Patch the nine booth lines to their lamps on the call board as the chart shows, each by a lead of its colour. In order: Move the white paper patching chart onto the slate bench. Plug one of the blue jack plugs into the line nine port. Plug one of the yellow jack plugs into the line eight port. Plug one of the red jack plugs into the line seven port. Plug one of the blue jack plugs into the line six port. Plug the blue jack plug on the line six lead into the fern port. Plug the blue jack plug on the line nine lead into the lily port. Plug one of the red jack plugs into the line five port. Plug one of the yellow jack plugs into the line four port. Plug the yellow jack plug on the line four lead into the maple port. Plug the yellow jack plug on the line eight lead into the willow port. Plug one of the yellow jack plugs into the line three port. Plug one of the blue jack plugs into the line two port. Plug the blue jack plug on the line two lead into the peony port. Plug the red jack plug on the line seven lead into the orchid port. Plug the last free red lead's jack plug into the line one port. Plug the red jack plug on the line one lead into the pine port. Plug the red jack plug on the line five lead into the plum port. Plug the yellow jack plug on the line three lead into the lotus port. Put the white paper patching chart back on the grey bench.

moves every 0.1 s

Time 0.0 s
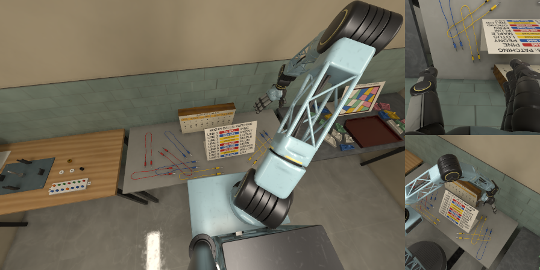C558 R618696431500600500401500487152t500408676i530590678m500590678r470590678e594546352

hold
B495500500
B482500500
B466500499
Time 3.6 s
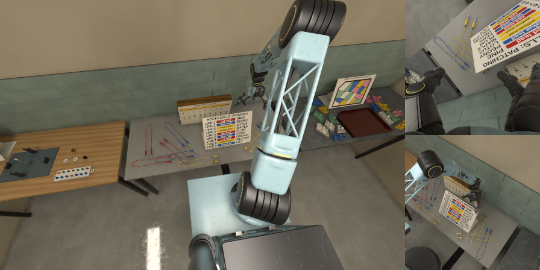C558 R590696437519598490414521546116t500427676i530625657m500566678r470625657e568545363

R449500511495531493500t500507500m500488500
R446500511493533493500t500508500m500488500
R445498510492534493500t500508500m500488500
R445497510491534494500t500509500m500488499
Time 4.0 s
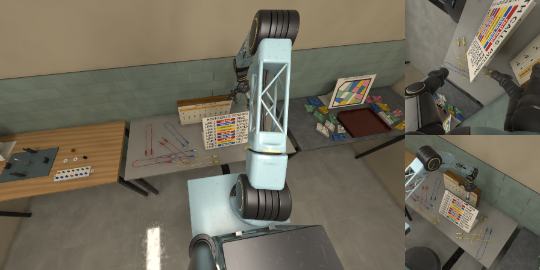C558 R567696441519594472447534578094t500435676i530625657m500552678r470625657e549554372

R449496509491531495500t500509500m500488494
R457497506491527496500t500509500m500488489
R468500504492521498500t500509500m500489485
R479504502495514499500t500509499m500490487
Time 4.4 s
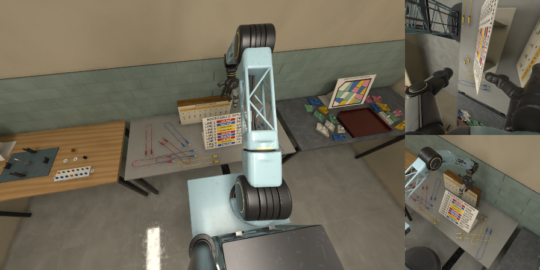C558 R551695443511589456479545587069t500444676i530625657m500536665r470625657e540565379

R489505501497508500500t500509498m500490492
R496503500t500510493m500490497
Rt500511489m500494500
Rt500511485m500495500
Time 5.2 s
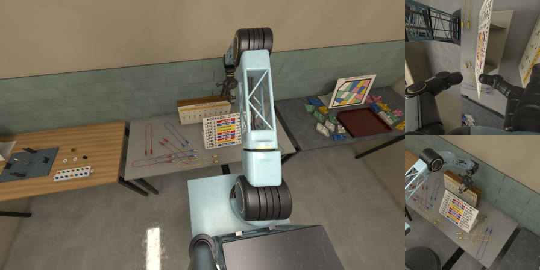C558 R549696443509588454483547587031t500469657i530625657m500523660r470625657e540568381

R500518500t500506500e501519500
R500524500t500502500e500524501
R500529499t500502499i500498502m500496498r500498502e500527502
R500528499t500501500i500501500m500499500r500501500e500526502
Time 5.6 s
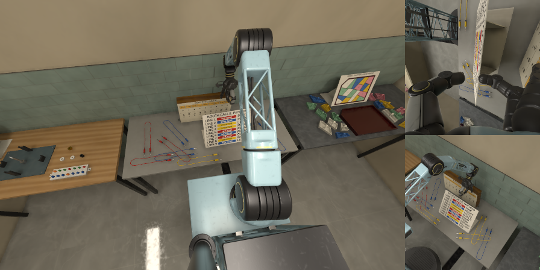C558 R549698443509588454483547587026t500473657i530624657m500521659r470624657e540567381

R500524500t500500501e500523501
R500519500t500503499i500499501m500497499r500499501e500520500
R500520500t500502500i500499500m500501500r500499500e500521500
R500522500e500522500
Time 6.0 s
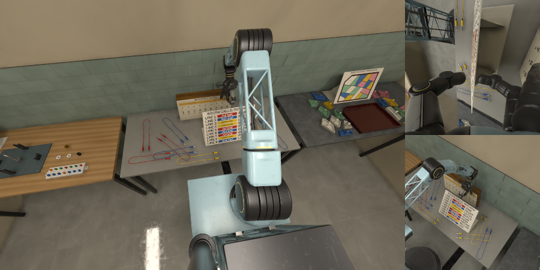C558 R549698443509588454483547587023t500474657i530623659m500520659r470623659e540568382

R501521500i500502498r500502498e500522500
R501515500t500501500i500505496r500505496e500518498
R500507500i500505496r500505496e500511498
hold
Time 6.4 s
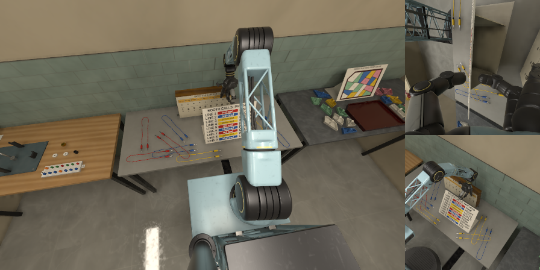C558 R549695443509588454483547587024t500475658i530625657m500522659r470625657e540568381

R500500500
hold
hold
R500506497
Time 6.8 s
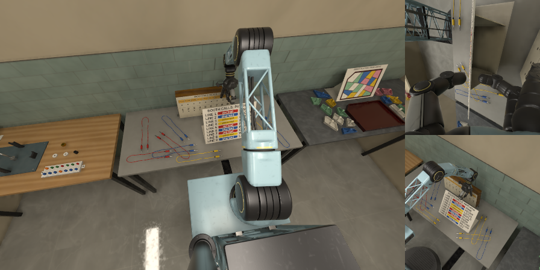C558 R549696443509588454483547587024t500475658i530624658m500522659r470624658e540568381

R501511494
R502516491
R502518490
R502516491
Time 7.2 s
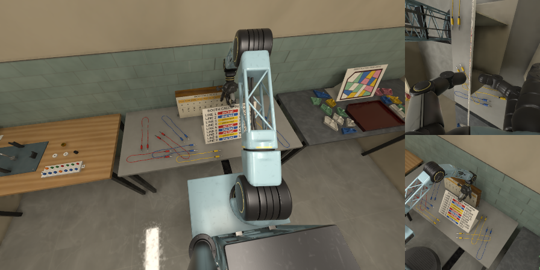C558 R549703440509588454483547587024t500475658i530624658m500522659r470624658e540569382

R501511494
R501506497
hold
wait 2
R500499500t500504500m500497500
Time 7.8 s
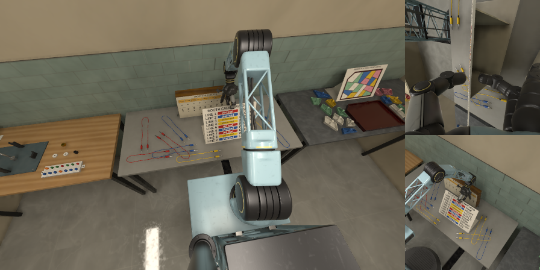C558 R550705439509588454483547587024t500475658i530624658m500522659r470624658e540570382

R500498500t500505500m500496500
hold
Rt500504500m500496500
Rt500503500m500496500
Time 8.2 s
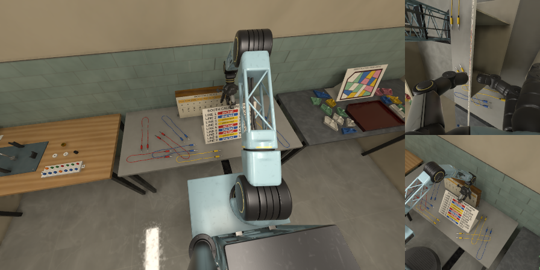C558 R550704439509588454483547587015t500480658i530623658m500518659r470624658e540569382

Rt500503500m500496501
Rt500503500m500496501
Rt500504500m500496500
Rt500504500m500495500
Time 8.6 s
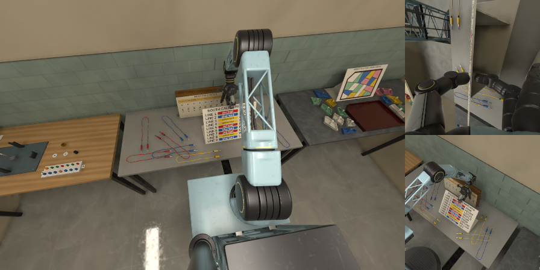C558 R550704439509588454483547587008t500483658i530623658m500513660r470624658e540569382

R500499499t500504500m500495500
R501498495502500501500t500499500m500495500
R502496490504500501500t500501499i500501499m500499499r500501499
R504491482506500501500t500503497i500499501m500494496r500499501
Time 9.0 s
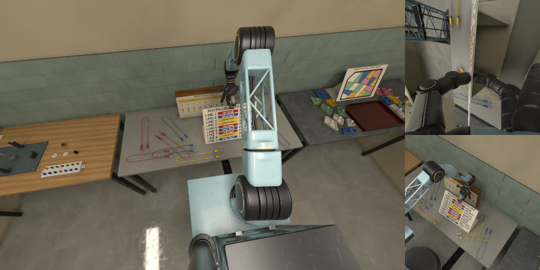C558 R550704437508590456483544588002t500484658i530623658m500509660r470623658e541566380

R505488476509500502500t500508495i500495504m500489492r500495504
R505486472511500502500t500509494i500492507m500485490r500492507
R506486471511500502500i500491507m500487491r500491507
R505488473510500502500t500509496i500492506m500486492r500492506
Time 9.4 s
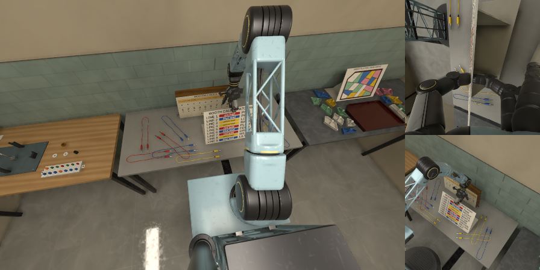C558 R552699426506595470482531593000t500487656i530616664m500507658r470616664e543549369

R504489477509500502500i500492506r500492506
R504489483506500502500i500492505r500492505
R503487489503500501500i500493504r500493504
R501484496i500497502m500485491r500497502
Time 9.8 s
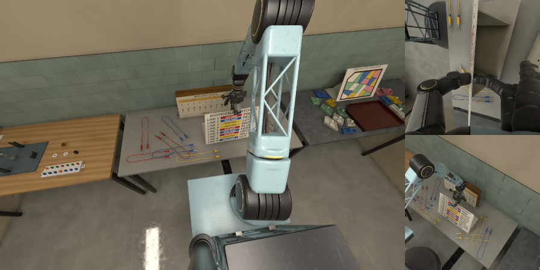C558 R553695419504598479481521596000t500487657i530606671m500508659r470606671e545538360

R499481499500500500500i500495503r500495503
R500482500
R500486499i500497501r500497501
Rt500509495i500499501r500498501
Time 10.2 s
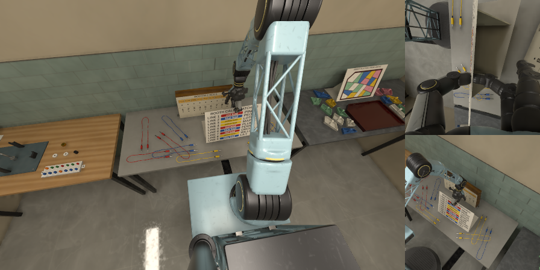C558 R553688419504598480481521596000t500487657i530602674m500508659r470602674e545534356

R500497500i500498501r500498501
R500499500r500496502
Ri500501499r500497501
R501499500i500500499
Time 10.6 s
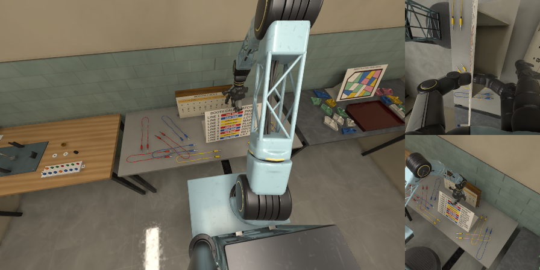C558 R553688419504598479481521596000t500487657i530600674m500508659r470599675e545534356

R504495501500499500500i500499500r500498501
R509491502500498500500i500497501r500497501
R519489503500494500500i500495502r500496501
R530492505500491500500
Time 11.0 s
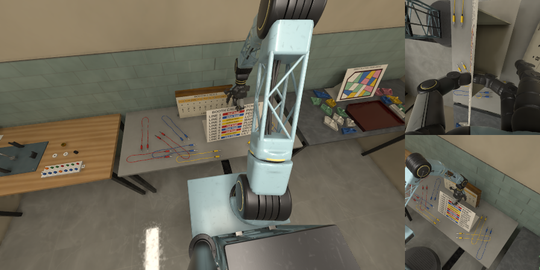C558 R557685419505598479477521595000t500487657i530599674m500508659r470595676e547533355

R540495507500488500500
R547498508500486500500
R550499508500486500500
R551499508500486500500
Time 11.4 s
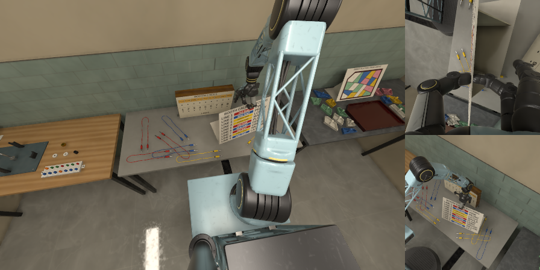C558 R576684422508598481460521589000t500487657i530596676m500508659r470594676e556535356

R551498508500486500500
R552498507500486499500
R552499507501486499500
R552499507501486499500
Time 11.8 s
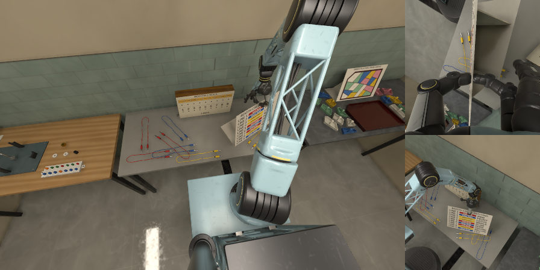C558 R597684426512598483442521579000t500487657i530596676m500508659r470594676e566538356

R552498507500486500500
R551498508500486500500
R551499507501486500500
R551499507501486499500
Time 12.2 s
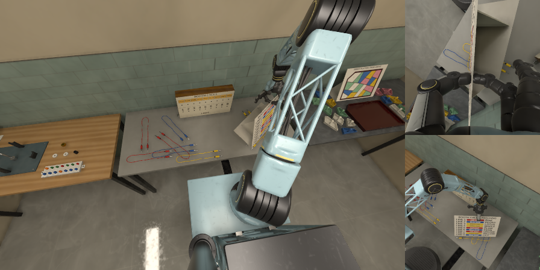C558 R619684429515598485427521566000t500487657i530596676m500508659r470594676e578541356

R552498507501486499500
R551499507500486499500
R552499507500485500500
R551498507501485500500
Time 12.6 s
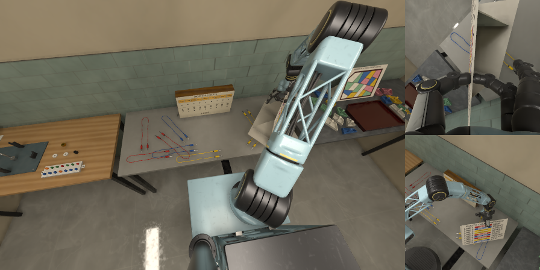C558 R641683432518598489415521549000t500487657i530596676m500508659r470594676e590547355

R552498506501486500500
R551499507501486499500
R552500508501486499500
R551500508501486499500
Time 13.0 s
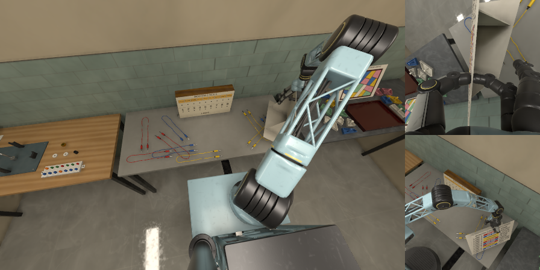C558 R663683434519598493407521531000t500487657i530596676m500508659r470594676e602554354

R551500508501487500500
R551501508501487500500
R552501509501487499500
R551502509500487499500
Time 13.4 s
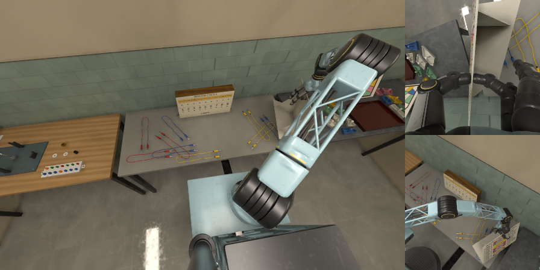C558 R684684438520598497403520512000t500487657i530596676m500508659r470594676e615565353

R550503510501488499500
R550505511501488499500
R547507510501489499500
R541510510501490499500
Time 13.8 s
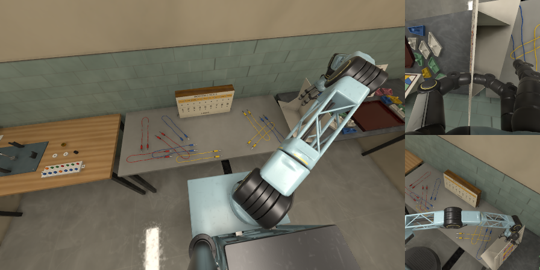C558 R705686442520598500402520495000t500487657i530596676m500508659r470594676e625583354

R532514508501492499500
R522517506501493499500
R510518503501495499500
R499517501
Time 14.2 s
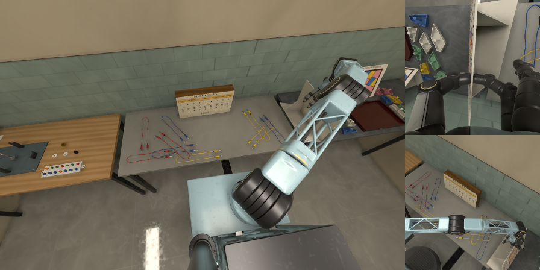C558 R715693444520598503403520485000t500487657i530596676m500508659r470594676e630599355

R487514498501499497500
R478510496501500495500
R470508495501500494500
R465511494501500494500
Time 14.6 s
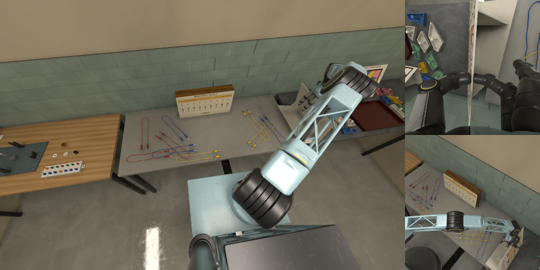C558 R708698443526597504405526485000t500487657i530596676m500508659r470594676e627588355

R467513494501500494500
R473512494500500495500
R480510495500500497500
R487507497500500498500
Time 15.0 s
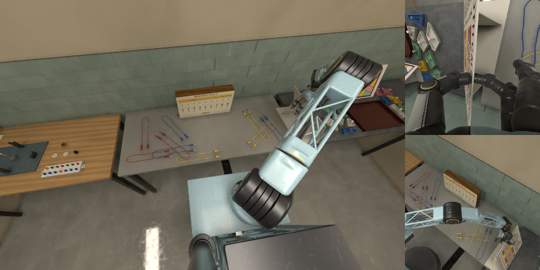C558 R697703441533594505407534485000t500487657i530596676m500508660r470594676e619577357

R494503498
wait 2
R499502500
Rt500507496i500499501m500488492
Rt500502499i500499500m500496498
R499501500t500499500i500500499m500500501
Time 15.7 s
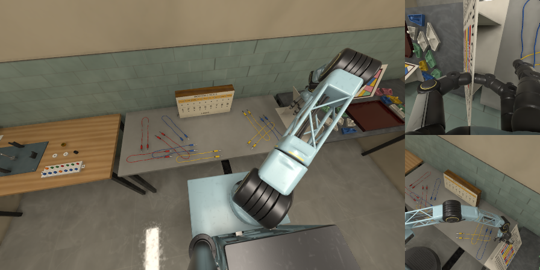C558 R695704441534594506407535485000t500487657i530595676m500508660r470594676e617576358

Ri500501500m500501500
Rt500499500i500501500
Rt500499500m500501500
Rt500497500i500501499m500504500r500502499
Rt500492501i500510494m500509500r500511495
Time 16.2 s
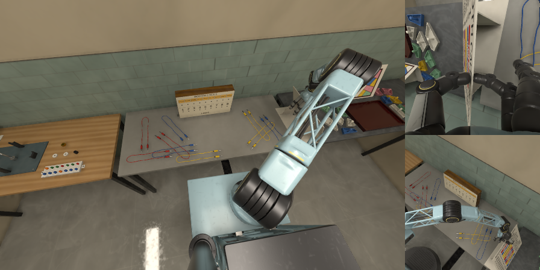C558 R695704441534594505407534485002t500485657i530596676m500510660r470594676e617576357

R499499500t500487502i500517491m500511500r500520489
R498495500t500488501i500517490m500511500
R496490500t500494500i500515490r500516489
R495487499t500499499i500513490r500512491
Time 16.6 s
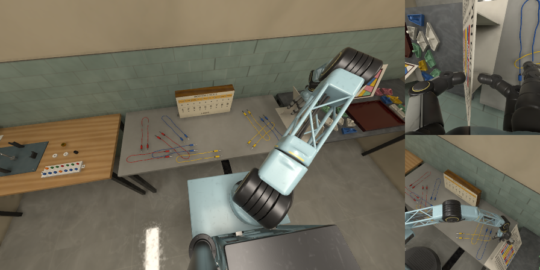C558 R694702441534594505407534485026t500473659i530614666m500522660r470614665e616574357

R495485499i500510492r500510493
R495486499i500506495r500507495
R494488499
R489488499500502501500i500502499
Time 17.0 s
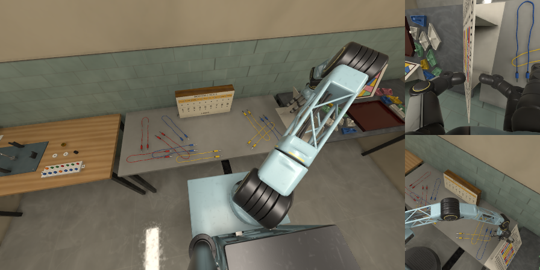C558 R692697441534594505407534485026t500474658i530624658m500523660r470625657e615570356

R482486498500504501500
R465488496500509502500
R449491494500515503500
R437495494500518503500r500501499
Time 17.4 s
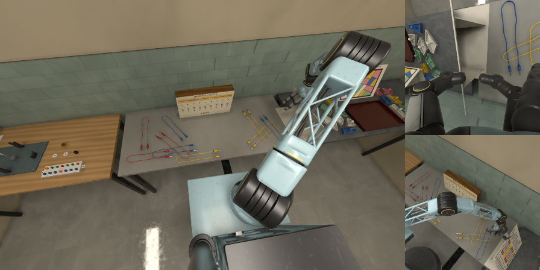C558 R678692439532595502405532497026t500474658i530624658m500523660r470624658e607561357

R433498494500520503500i500501499
R431499494500521504500
R431499493500521504500
R431499493500521504500i500502498
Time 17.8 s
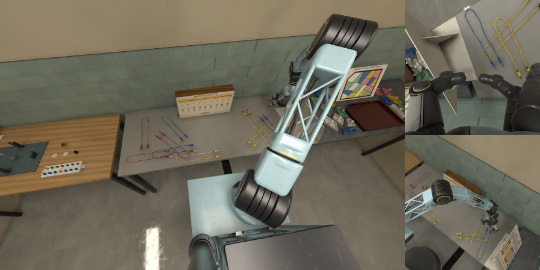C558 R650692437527596495407527525026t500474658i530623658m500523660r470623658e591553360

R430499493501521504500r500502498
R430499493501521503500
R431498493501521503500
R431498493501521503500
